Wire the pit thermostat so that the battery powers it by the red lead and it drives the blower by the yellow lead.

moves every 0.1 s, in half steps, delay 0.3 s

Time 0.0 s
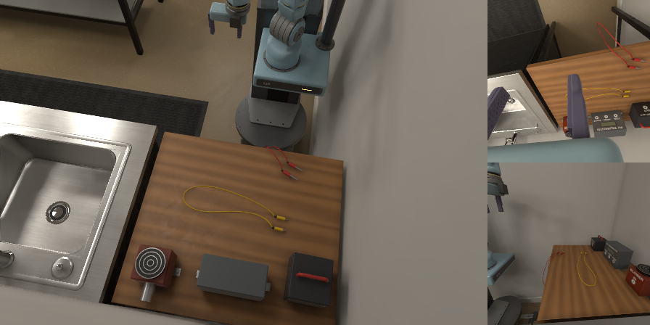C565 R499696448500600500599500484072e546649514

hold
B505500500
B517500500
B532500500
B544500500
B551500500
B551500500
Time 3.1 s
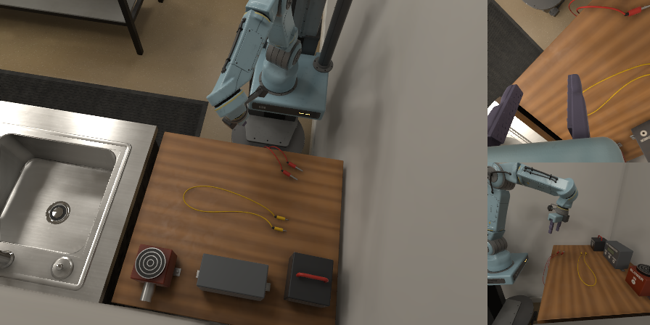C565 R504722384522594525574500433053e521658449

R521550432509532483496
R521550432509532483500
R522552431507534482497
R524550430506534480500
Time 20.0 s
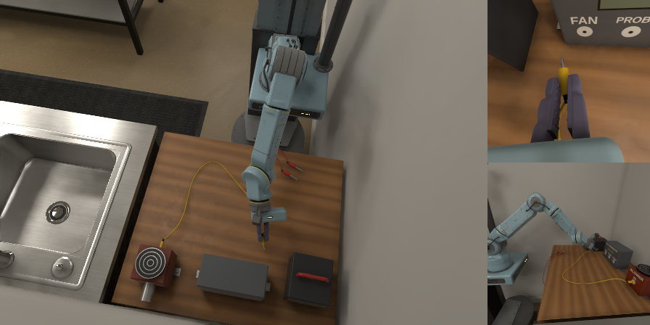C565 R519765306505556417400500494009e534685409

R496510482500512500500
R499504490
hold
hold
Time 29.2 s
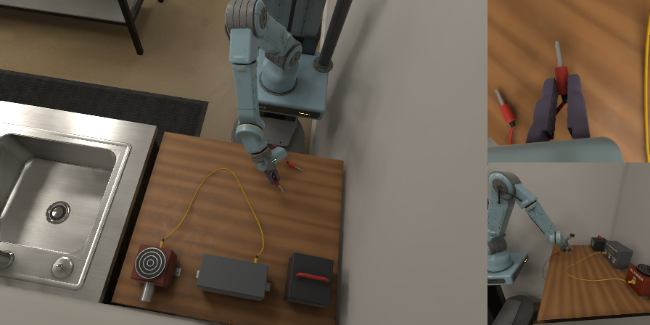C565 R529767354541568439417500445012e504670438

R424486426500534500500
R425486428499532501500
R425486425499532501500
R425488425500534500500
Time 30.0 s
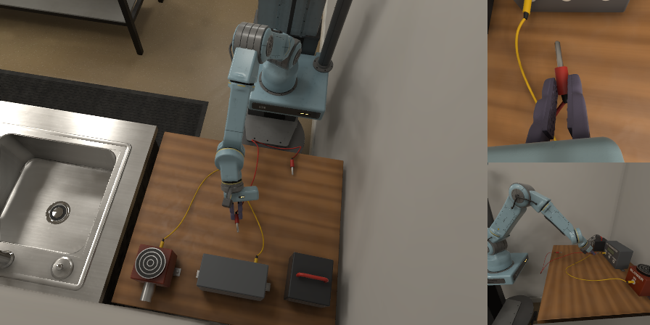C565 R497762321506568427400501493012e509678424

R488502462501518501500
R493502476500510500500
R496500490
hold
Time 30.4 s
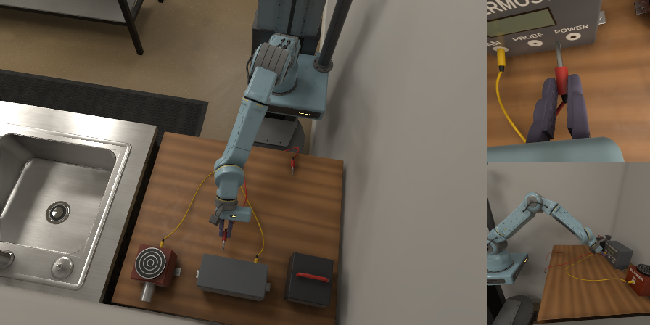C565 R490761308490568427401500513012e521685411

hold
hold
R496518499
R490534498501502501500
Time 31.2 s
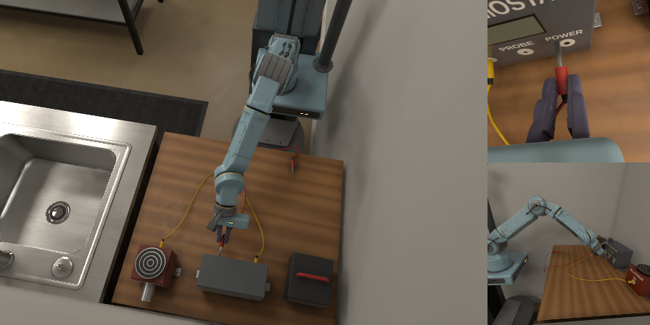C565 R487766306487568428401500517012e523690407

R499508496
R497502491
R499500490
R499500487
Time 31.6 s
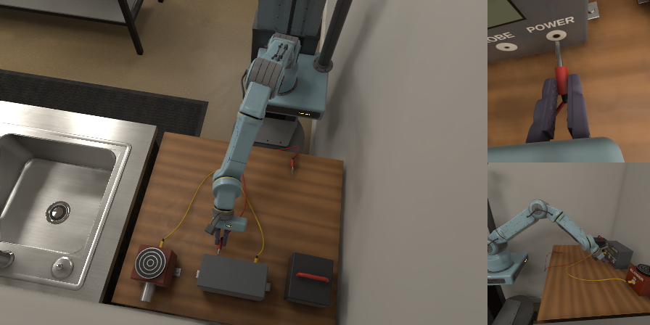C565 R486773305487568428401500517012e518693406

R496500484
R496500482
R496500482
R498500480
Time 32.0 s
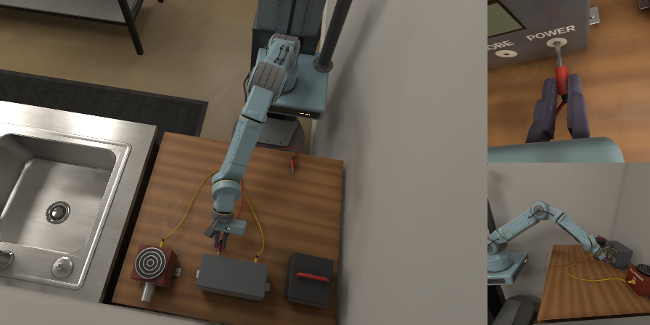C565 R485772303487568428401500517012e520695404

R496500476
R496500476
R495500474
R495502472
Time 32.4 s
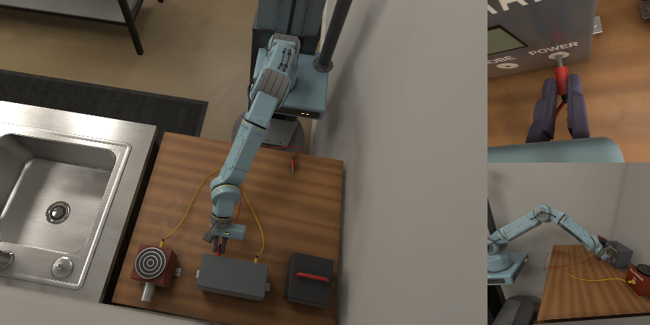C565 R485773299488569428401500517012e522699401

R496502479
hold
hold
R499502490
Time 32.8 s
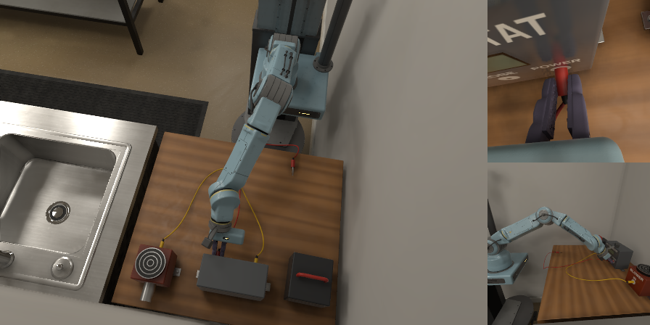C565 R484772296488569429401500517012e524703398

R499502493
R500500497
R500500500
R501500501
hold
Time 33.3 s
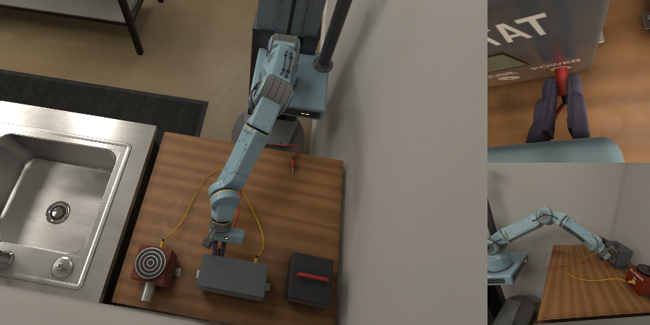C565 R484772296488569429401500517012e524703398

hold
R500500500500500500500
hold
hold
hold
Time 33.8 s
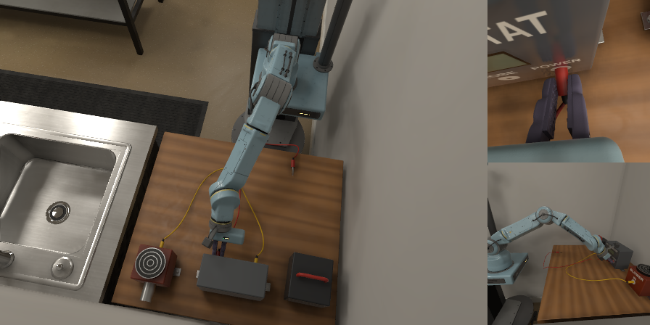C565 R484772296487569428401500517012e524702399

R500500500500500500515
hold
hold
hold
hold
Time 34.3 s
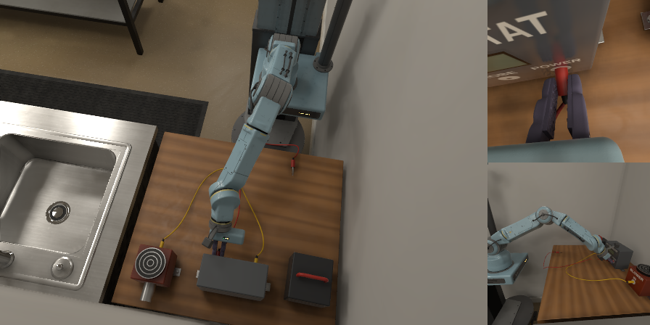C565 R484772296488569428401500517014e524703399

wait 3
R501494504
R501488510
R502474523499502499500
R506464535499502499503
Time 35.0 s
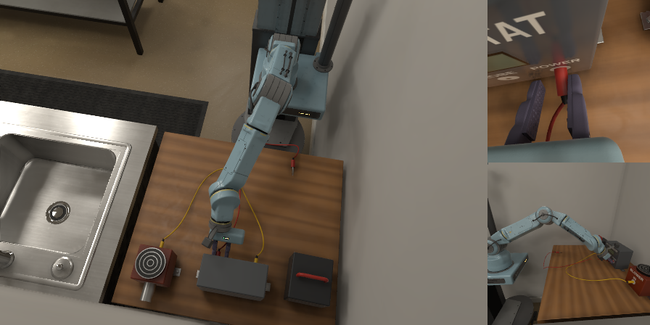C565 R484772296487569428401499517027e524702399

R519462551500502500500
R529468561
R530480551500502500500
R525494537
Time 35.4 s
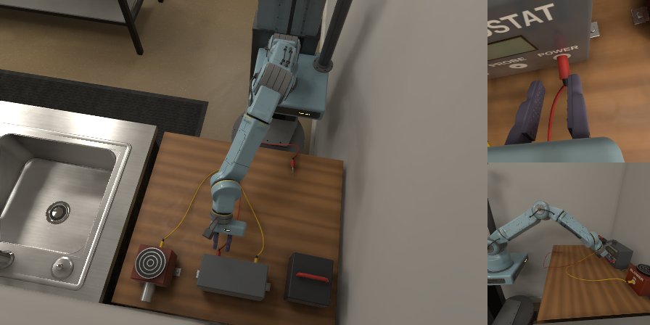C565 R485766302487568428402500518029e524695403

R524502527
R524500527500502500500
R524502527
R525504529
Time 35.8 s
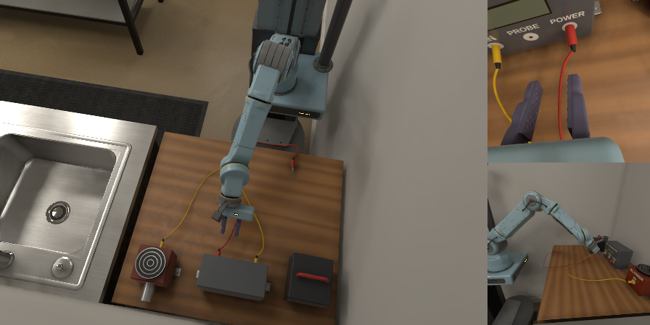C565 R491763313486568428402500519030e523683412

R526502530
R531502532
R535504530
R531504529501502499500
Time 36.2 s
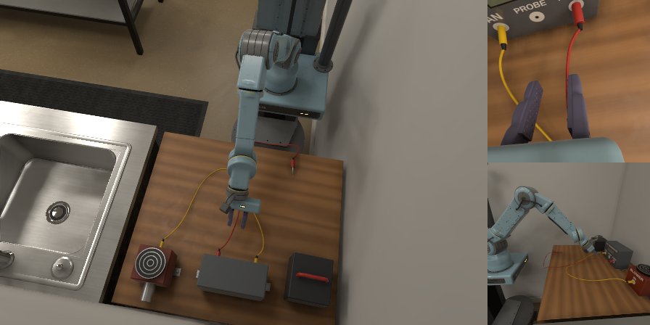C565 R496763319485568428402500520030e513680420

R540506539
R560508559
R569510572500502500500
R575512575
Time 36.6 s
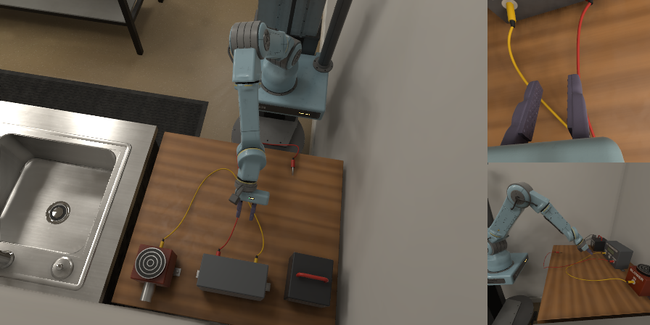C565 R504764326485568429402500521030e507677425

R576512574500502500500
R575512575e517482514
R579512576500502500500e520484512
R576512576
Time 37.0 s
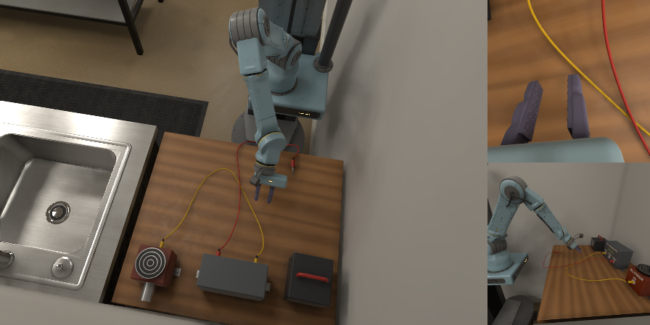C565 R519766342484568429402500521030e506673431

R574510573500502500500
R564510563
R551508550
R535506533
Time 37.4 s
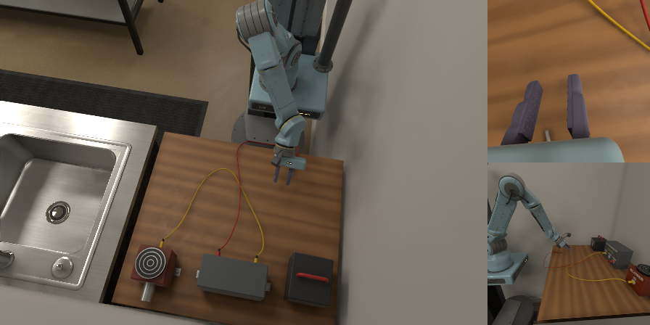C565 R535768359483568428403500523030e511669434

R518504519
R507502507
hold
hold
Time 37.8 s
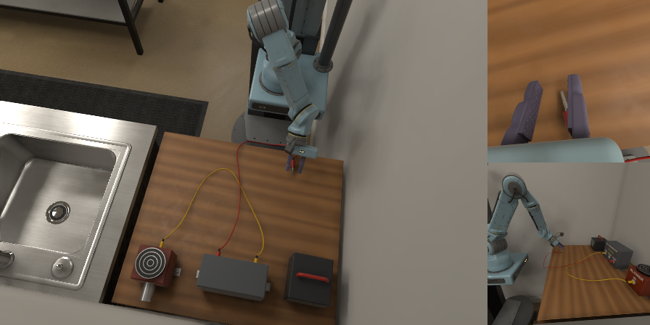C565 R545770369483568429403500523030e518667434

hold
R500500500500502500500
hold
B492500500
B478500500
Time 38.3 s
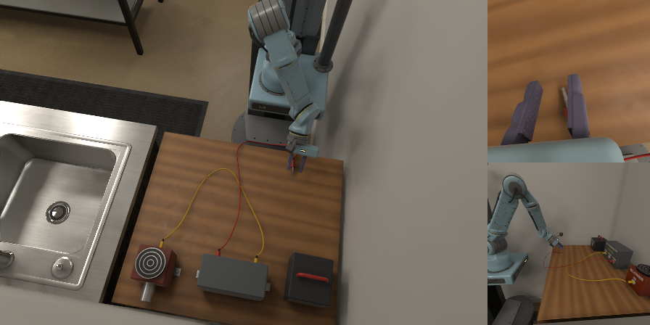C565 R545770370483568429403500523030e519667434

B465500500
B461500499
B467500499
B481500500
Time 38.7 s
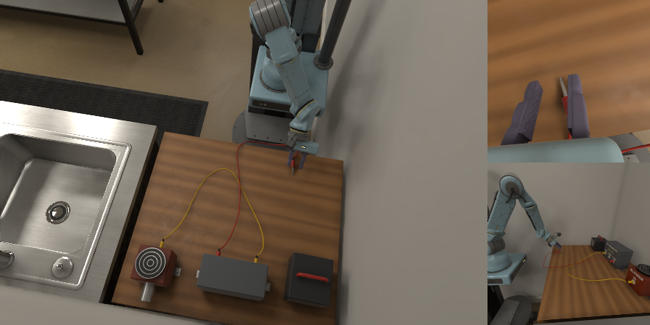C565 R546770376482568429403500524030e520667438

hold
hold
hold
hold
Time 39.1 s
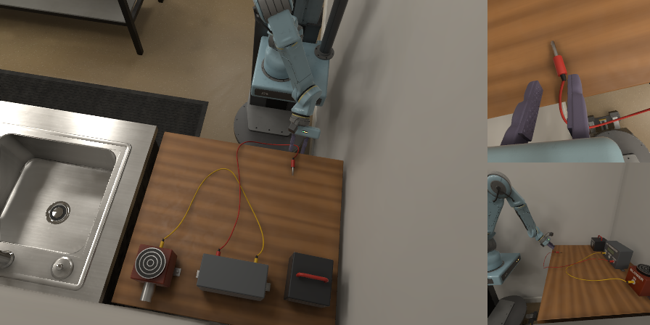C565 R548769388482568429403500524030e522666452

hold
hold
R500504497503496500500
R500510492507492499497
R499518484511486497500
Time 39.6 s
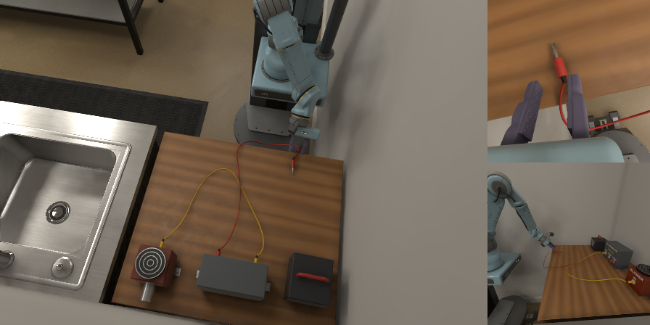C565 R548770387482568429403500524030e522667451

R499524482513482496500
R499526482514482497500
R500526483513484499500
R502526487509490497500
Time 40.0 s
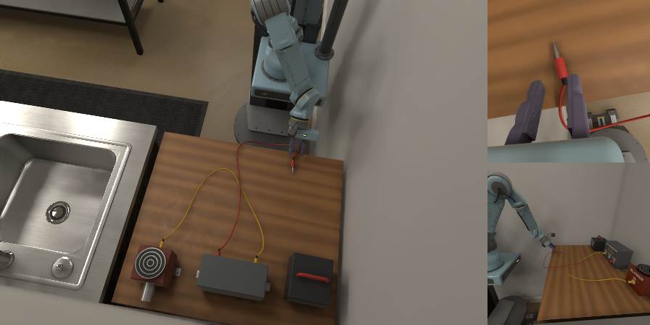C565 R548771386485571431402499520027e520668450

R499522490
R500516494
R500510497
hold
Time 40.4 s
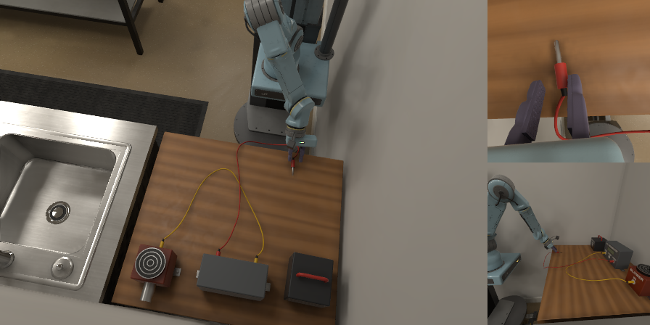C565 R548778382495577437400500507027e516672447

hold
R500500500500500500473
hold
hold
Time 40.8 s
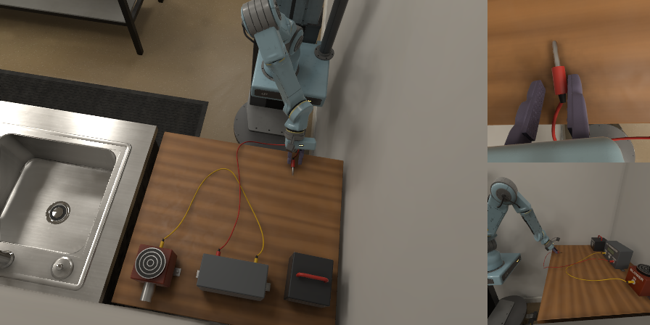C565 R548780381496578437400500507027e515674445

hold
hold
hold
hold
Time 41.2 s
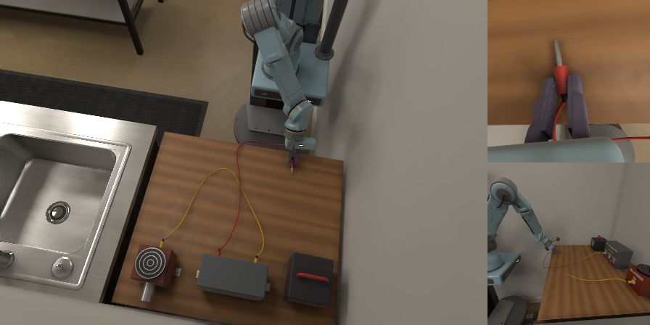C565 R548780381496578437400500507013e515674445

hold
R500492500
R501482499
R502470493497502500500
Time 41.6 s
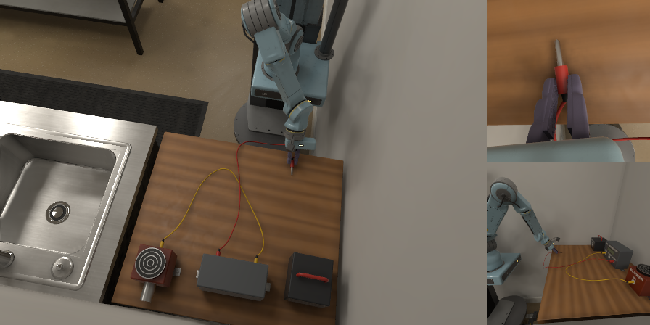C565 R548780381496578437400500507012e515674445

R503462483494504500500
R506458463496504499500
R510462444497504497500
R516470421496504496500e516510479
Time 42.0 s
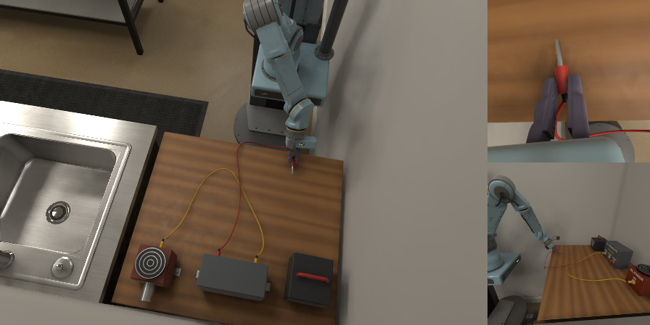C565 R548776380496577436400500507012e517671447

R520476406494504494500
R517482400494504494500
R520482397494502494500
R520484397494502494500e514538451
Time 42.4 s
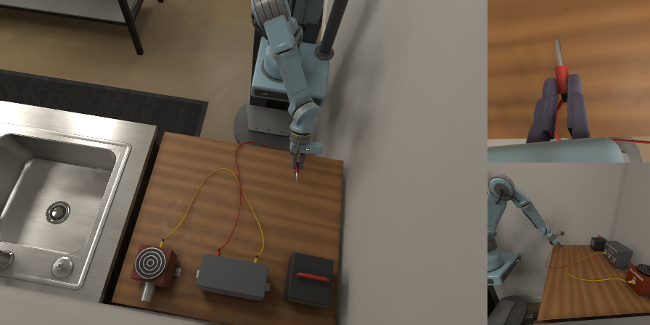C565 R550769371495576435401502510012e522670447

R520482397494504494500e511544448
R520482397494504494500e509548446
R519484396494504494500e509556446
R513488401494504494500e508560448
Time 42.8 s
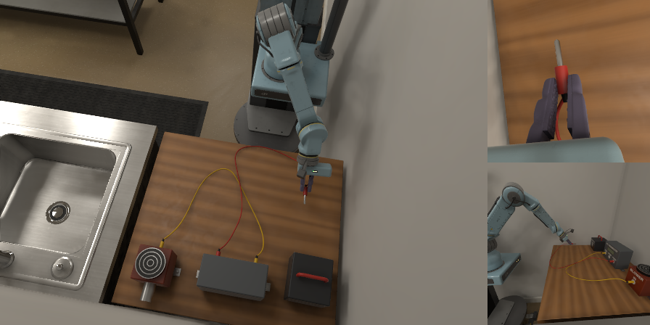C565 R556764346497573432401508513012e526677437

R507490407493504496500e507562449
R501494421493504496500
R495500438493504496500
R495502460494504497500
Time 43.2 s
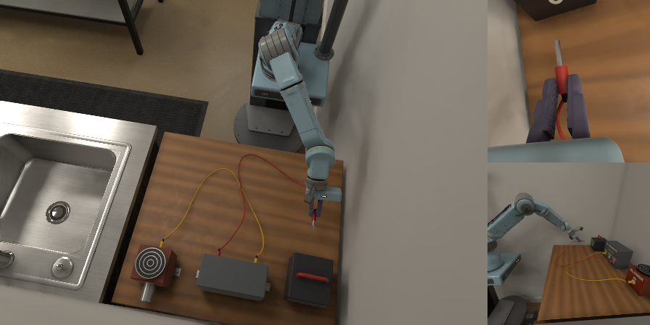C565 R560761326498571430402512516012e528689425

R496502476
R496502487499502499500
hold
hold
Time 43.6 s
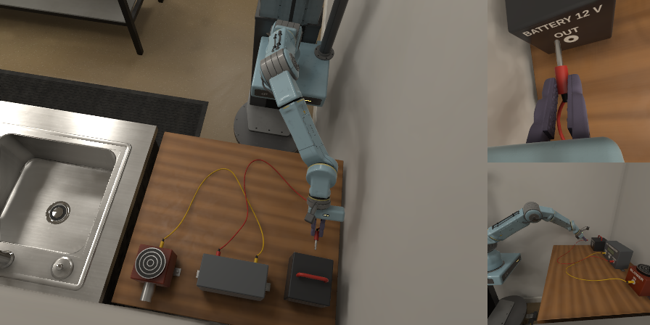C565 R560760310498568427403517518012e529699418

hold
R497518500
R497534500
R497546497
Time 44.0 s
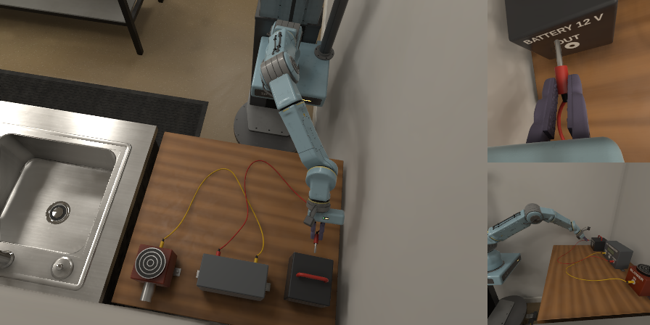C565 R560760308498567426403518519012e530700417

R496546499503498500500
R497536500
R497522500
R499510496
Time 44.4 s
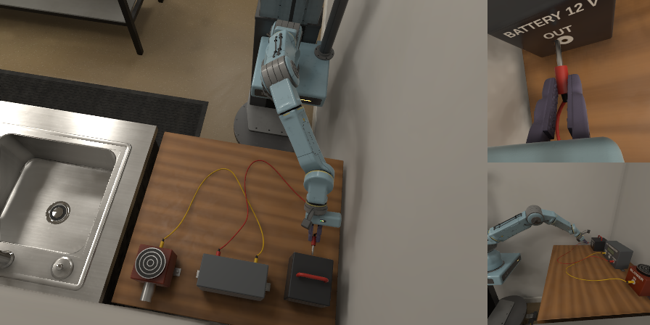C565 R559768308498568426403517519012e530702415

R497504491
R497500489
R499500487
R496500484
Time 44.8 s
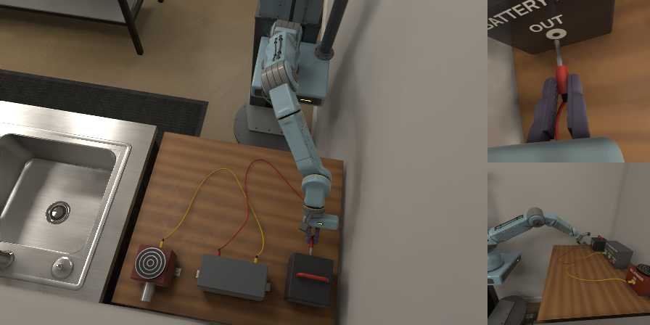C565 R559772308498568427403517518012e530705414

R497500483
R496498482
R496500482
R495500480
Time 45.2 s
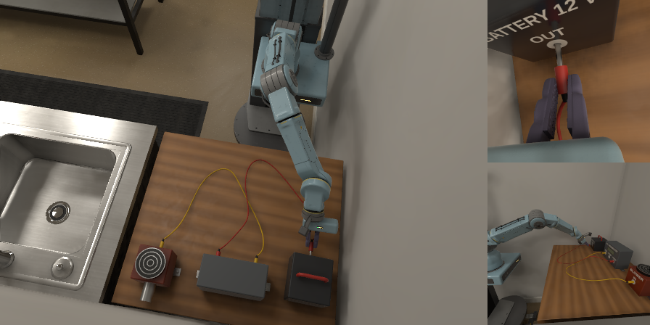C565 R558773304498568427403517518012e530708413

R496500479
R495500477
R493502476
R495502483
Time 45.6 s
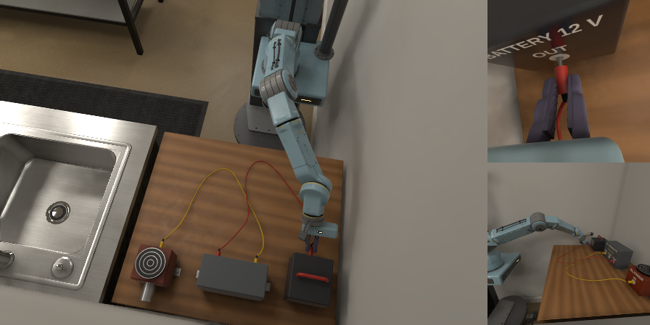C565 R557772301498569427403517518012e530712411

hold
hold
R499500493
R499500496
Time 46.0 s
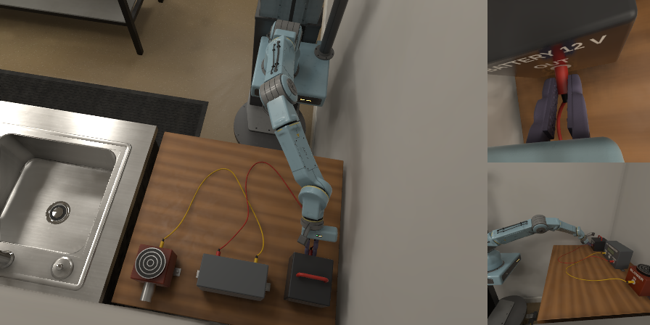C565 R557772299498569428403517518012e530716409

R500500500
R501500501
hold
hold
R500500503500500500515
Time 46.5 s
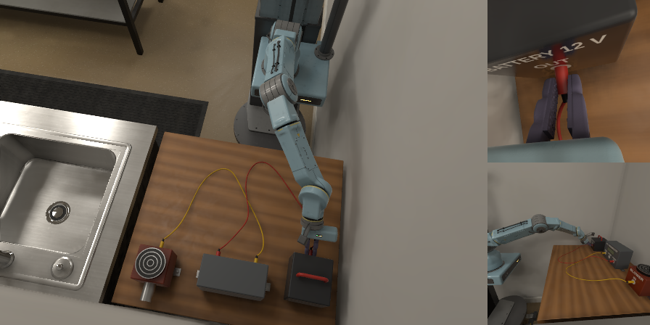C565 R557772299498568427403517518012e530715410

hold
hold
hold
hold
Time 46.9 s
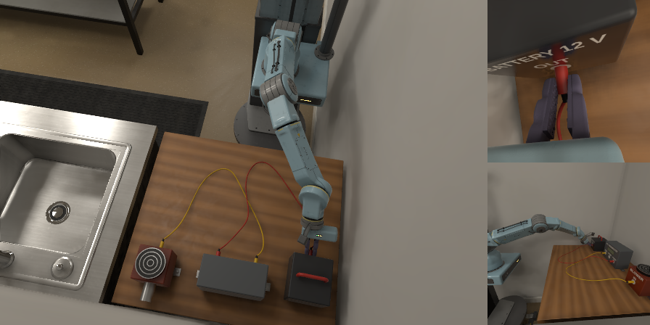C565 R557773299498568427403517519015e530715410

hold
R500496500
R500492503
R494482511500500500505
R488472522501500501500
R481462535506500503516
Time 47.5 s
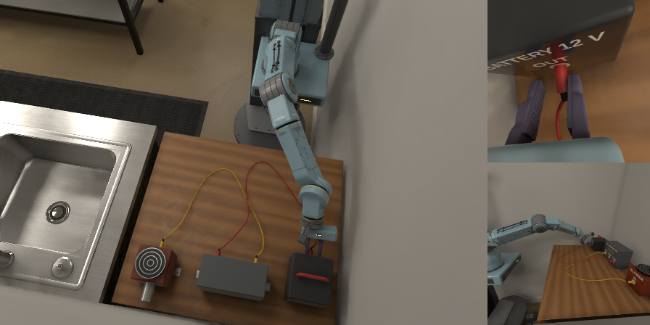C565 R557772299498568427403517519027e530715410

R479454548510498504500
R475444558511496506519
R473440565513496507500e464438546
R473446565513498507519e468444548
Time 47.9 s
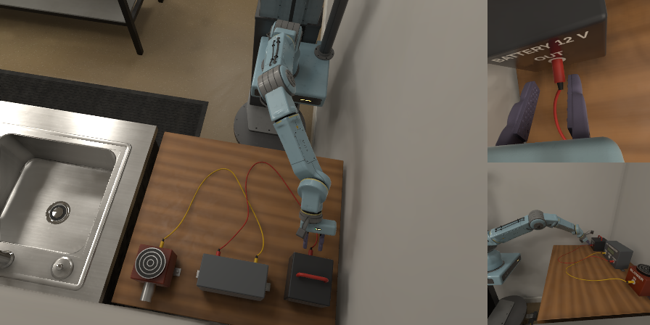C565 R555767303497570428403516519039e527708413

R476452559513498507500
R484460546510498504508
R490474530507500502500
R493488515
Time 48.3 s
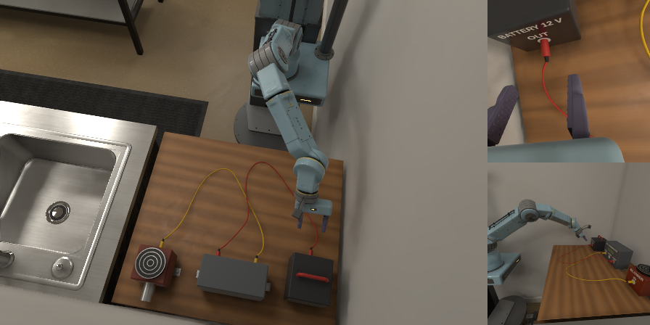C565 R549754317495575434402509517064e520694423

R497496506501500501500
R500498500501500501500
hold
hold
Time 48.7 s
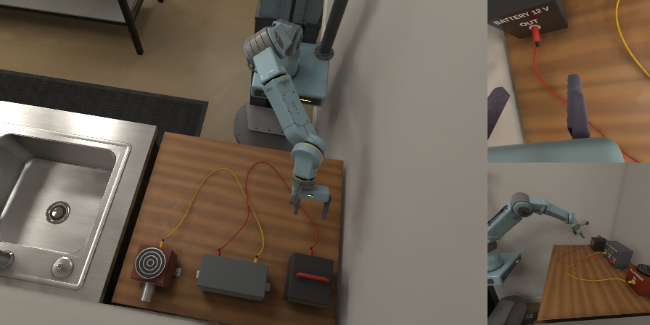C565 R546748324494578438402506517072e518688429

hold
hold
hold
hold
